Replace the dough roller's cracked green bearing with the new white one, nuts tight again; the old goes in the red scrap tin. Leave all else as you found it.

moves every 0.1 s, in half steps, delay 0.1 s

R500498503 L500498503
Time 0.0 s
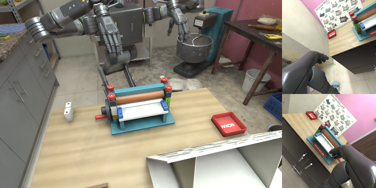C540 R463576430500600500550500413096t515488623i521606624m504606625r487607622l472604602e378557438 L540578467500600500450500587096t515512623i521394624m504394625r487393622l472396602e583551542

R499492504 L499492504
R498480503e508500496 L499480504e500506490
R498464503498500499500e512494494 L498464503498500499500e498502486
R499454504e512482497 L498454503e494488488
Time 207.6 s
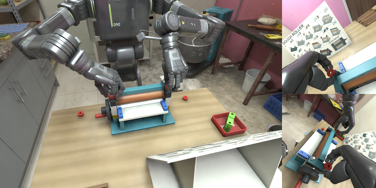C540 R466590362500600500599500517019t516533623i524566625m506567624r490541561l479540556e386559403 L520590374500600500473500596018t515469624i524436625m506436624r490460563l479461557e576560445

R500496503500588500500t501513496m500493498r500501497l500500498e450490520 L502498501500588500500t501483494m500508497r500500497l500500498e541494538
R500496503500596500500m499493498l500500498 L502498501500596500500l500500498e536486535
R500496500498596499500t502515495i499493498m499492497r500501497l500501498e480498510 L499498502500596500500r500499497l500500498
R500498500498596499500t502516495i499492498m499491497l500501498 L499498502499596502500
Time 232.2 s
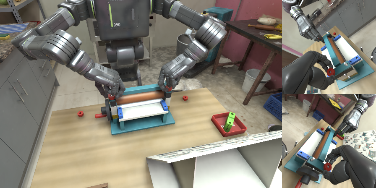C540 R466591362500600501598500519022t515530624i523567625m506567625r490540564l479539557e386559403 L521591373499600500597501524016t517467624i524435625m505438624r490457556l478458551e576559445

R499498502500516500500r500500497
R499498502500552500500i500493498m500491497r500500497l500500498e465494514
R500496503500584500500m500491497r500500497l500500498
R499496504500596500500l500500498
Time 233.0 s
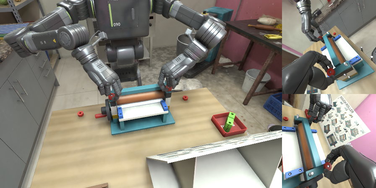C540 R466591363500600501577501437017t516534623i524564624m507566625r490541558l479540553e376558407 L521591373499600500597501524016t516467624i524435625m505438625r490457556l478458551e576559445

R499498502499604502500
R497496500500586500500
R494496501500544500500
Rt507516495i498495499m499488495r500501500
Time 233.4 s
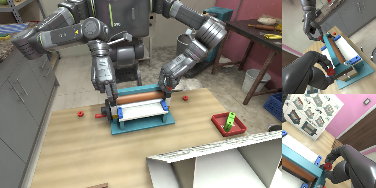C540 R467591363500600500518500402016t512534623i524563624m507567625r490542556l478541551e386559403 L521591373499600500597501524016t516467624i524435625m505437625r490457556l478458551e576559445

hold
hold
R498498503500500500500
Rt508516495i498494498
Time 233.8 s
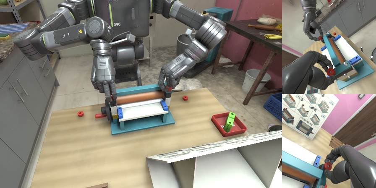C540 R467591363500600500513500401016t512534623i525563625m506567625r490543556l478541551e387559403 L521591373499600500597501524016t516467624i524435625m505437625r490457556l478458551e576559445

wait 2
R498498503500500500500t509516494
hold
Rt510516494
hold
R498498503500500500500
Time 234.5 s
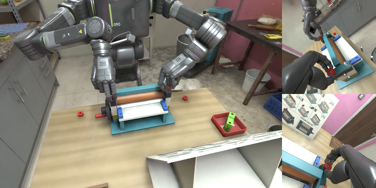C540 R467591363500600499513499401016t513534623i525563624m506567625r490543556l478541551e387559403 L521591373499600500597501524016t516467624i524435625m505438625r490457556l478458551e576559445

hold
Rt510516495i497493498
hold
Rt509513496i498494498m500490496 Lt494488496i499509498
R496496502t503505499i500498500m500496499 Lt497496499i499503499m500502499
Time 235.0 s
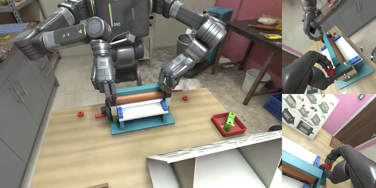C540 R467591363500600499514499401016t513534623i524563625m506567625r490543556l478541551e387559403 L521591373499600500597501524016t516467624i524435625m505438625r490457556l478458551e576559445

R494496501502498501500t500500499i501500500m500501500 L499498504500496497500t500501500i500499500m500499500
R494496501502470501500t500499500i500501500m500501500 L499498504500468497500t500501500i500499500
R494498501500438500500t500499500i499502500m500502500 L499498504500438500500t500502500i500499500m500498500
R494498501498420499500t500499500i499502500 L498498503500420500500t500502500i500498500m500498500
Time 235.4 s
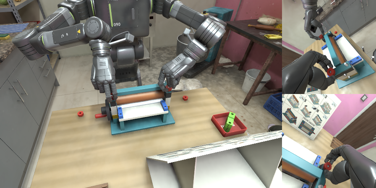C540 R467591363500600500523501403019t513532623i525564625m506568625r490543556l478541551e385559403 L521591373500600500594500533019t516469624i524433625m505436625r490457556l478458551e578559446

R497498500498416499500 L498498503500414500500
R498498499500414500500 L499498502499416502500i500499500m500499500
R500498500501414498500i500499499m500499500 L499498502499416502500i500502500
R500496500500416497500m500498500 L499498502500416500500
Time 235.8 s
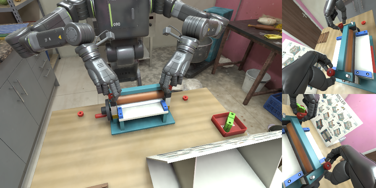C540 R466591362499600500575501434023t513531623i525568625m506570626r490543556l478541551e377559407 L521591374500600500558500582023t516471624i524431625m505434625r490457556l478458551e584559452

R500496500500420497500i500498499 L496496502500420500500t499502500i500501500m501499500r500502504l500502504
R500496503500446497500i500499500 L496496502500446500500
Lr500501504
R500498503500496500500 Lt500501500r500500502
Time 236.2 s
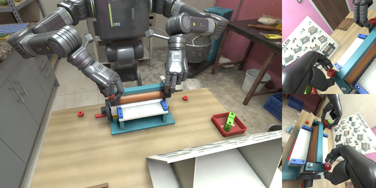C540 R466590362500600500598500482022t513531623i525567624m506568626r490543556l478541551e379560406 L521591374500600500508500600025t515472624i524433625m506433625r490459559l478460554e581559450

L500498503498500499500l501500501
L500498503r500501501l501500501
Ri500499500 Lt500501500r500500502l501500502
Rt502497501i499501501m500497500r500498510l501498508 Lt500499500i499502500m500502500r500501505l500501504
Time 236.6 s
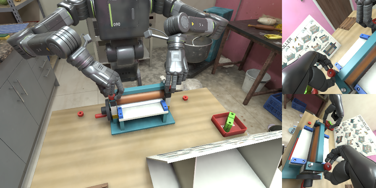C540 R466590362500600500599500484022t513530623i525566624m506568626r490543556l478541551e379560406 L521591374500600499506501600025t515473624i524433625m506433625r490459561l478460555e581559450

Ri499498501m500494500l501498509 Lt500496500i499505500m500504500
Ri499497501m500499500 Lm500504500
Ri500495500m500500499r500500502 Li500505500m500504500
Ri500494500 Lt500502500i500500499m500504500
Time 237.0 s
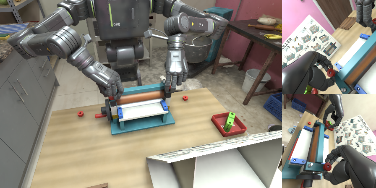C540 R466590362500600500599500484023t515528624i524565626m506566626r490541566l479539559e380560406 L521591374500600500506500600021t515472624i524436626m506436625r490460566l478461559e581559450

Rt501511497i499494498m500492497r500500499l500500499 Lt500497499i500503499m500501499
Rt502524492i498488496m499486495r500500497l500500497 Lt501483495i499509497m500507497r500500498l501499498
Rt504533486i497483493m499482493 Lt503471490i498516495m499512494r500500497
Rr500500497l501500497 Lt502477492i498513496m499511495l501499497
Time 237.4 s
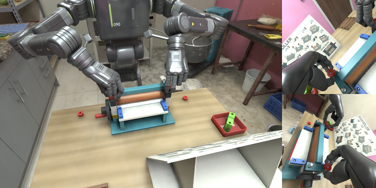C540 R467591362500600500599500484017t516532623i524563625m506564625r490541564l479539558e380560406 L521591374500600500506500600017t515470624i524437625m506438625r490460565l479461558e581559450

Ri497483493m500482492r500500497 Li497513496r500500497
R497496500500502500500l501501498 L499498502500502500500m500510496r500500497l500500498
R497496500500518500500t502530486r500500497l500500498 L500498503500516500500r500500497l500500498e508492506
R498498503500534500500l500500498 L500498503500534500500t504478492r500500497l500500498
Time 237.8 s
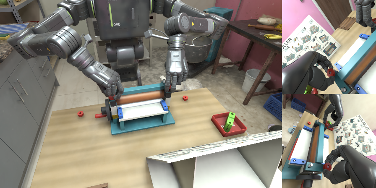C540 R466591362500600501598500481016t516532624i523562625m507564625r490541561l479540555e379560406 L521591374500600500508500600016t514469624i523437625m505439624r490460561l479460555e581559450

R498496503499542502500e482490507 L500498503500542500500t503476492i498515495m500511496l500499498
R497496500499546502500i498484494r500501497l500501498 L499498502500546500500t502474490i498518494m500512495r500499497l500499498
R497496500500546500500 L498498503500546500500t501471487i498520492m500512494l500499498
R496496499498546499500t508530487i498486495m497480491l500501498 L498498503500546500500t499469486i498521492l500499498
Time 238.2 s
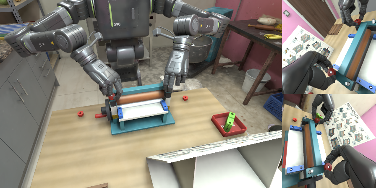C540 R467591363500600500588500452015t511533623i524560625m508565625r490541558l479540553e377558407 L521591374500600500538500592015t520468624i523436626m505441624r491459558l479459553e584558452

R496496499500546500500 L496498505500546500500t497470486r499499499
R494496498500546500500t512530487i497489496m497479491r500501499l500501499 L496498505500546500500t495471487i496522491
R494496498499548502500 L495496504500546500500
R493496500499546502500t515530487m498478490r500502499 L495496504500544500500t492473488r500498499
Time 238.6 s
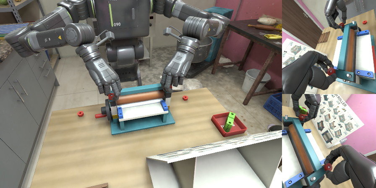C540 R467591363500600500568500427014t508533623i525558624m507566626r490542556l478541551e377558407 L522591373500600500566500575012t523466623i525435626m505442623r490458556l478458551e584558452

R493496500500536500500 L496496505500534500500
R493496500500526500500t517530486 L495496506500526500500t489473488i496523491m501508496
R493496500499520502500 L495496506501520498500
R493496500499518502500t518530486i496489495 L495496506501518498500t487474488i496524491
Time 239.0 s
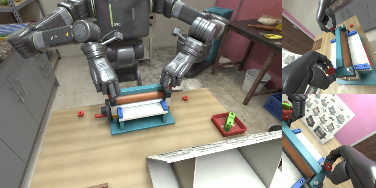C540 R467591363501600500550500413013t507534622i525559625m506566626r490543556l478542551e379559406 L522591373500600499581501558012t525465623i525435626m505443624r490457556l478458551e582559451

R493496500500518500500 L495496506500516500500
R498498503500494500500t519530486i496488495m499477489 L498496503500494500500t485474488
hold
R496498502500498500500t521530485i497489495m501478489 Lt484473487
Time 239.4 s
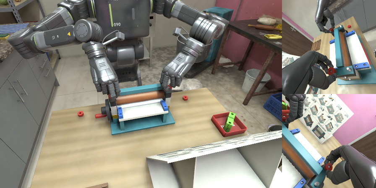C540 R467591363501600500549500413013t508534622i524559624m503565625r490543556l478542551e380559405 L522591373500600499582501558012t524466623i525435626m505443624r490457556l478458551e582559450

hold
hold
Rt511517494i497492497m498487495 Lt493485495i497513496m500504498
Rt500502500i499499500m498497500 Lt499498500i500501500m500501500
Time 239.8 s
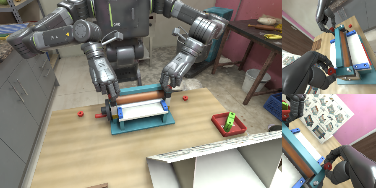C540 R467591363501600500549500413014t511534623i526560625m508566626r490543556l478542551e380559406 L522591373500600499581500558012t524466623i525435626m505443624r490457556l478458551e582559450

Rt499499500i499500500m499500500 Lt500501500i500499500m500499500
Rt500499500i499501500m499501500 Lt499501500i500499500m500498500
Rt501498500i499502500m499501500 Lt498502500i500499500m500497500
R496498502t501498500i499503500m499502500 L496498505t498502500i500498500m500496500
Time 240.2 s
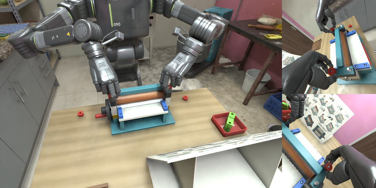C540 R467591363500600500549500413017t508532623i525561625m505568626r490543556l478542551e380559405 L522591373500600499582500558016t525468623i525432626m505442624r490457556l478458551e582559450

Rt503490500i500510500m500507499r500499502l500499501 Lt496509500i500493499m501488500r500501502l500501501
Rt504491501i500511500m501507499r500498506l501498505 Lt494508501i499495499m501486501r500502506l501502505
Rt504494501i499511500m501504499r500499504l500499504 Lt494506501i499498499m502486501r500501504l500501504
Rt503498501i499503501m501499500r500497504l501498504 Lt495502501i499501500m501496501r500503504l500501503
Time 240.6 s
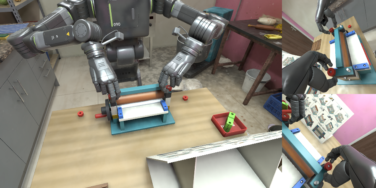C540 R467591363500600500548500413035t512523623i525571625m505575625r490542560l478540554e380559406 L521591373500600499582500557033t520476624i525427625m506429624r490458560l479460554e582559450

Ri499499501m501496500r500498504l501498503 Lt497501500i499502500m500501501r500502504l500500502
Rt502500500l501499503
Rt501500500 Lt499500500m500502500l501500502
Rr500500502l500500501 Lr500500502
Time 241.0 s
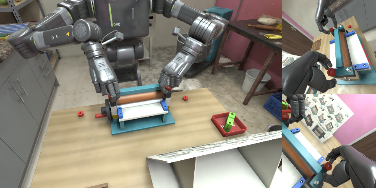C540 R467591363500600500548500413034t515522624i524572626m506571625r490540564l479539558e380559406 L521591373500600499582500557034t516478624i524429625m506428625r490460564l478460557e582559450

Rl500500501 Lt499500500l500500502
R499488502r500501501 L500488503r500499501
R498468503r500501501l500501501 L500470503500502500500r500499501
R481460508499498502500 L510460513
R452468517499494502500 L528466529500504500500l501501501
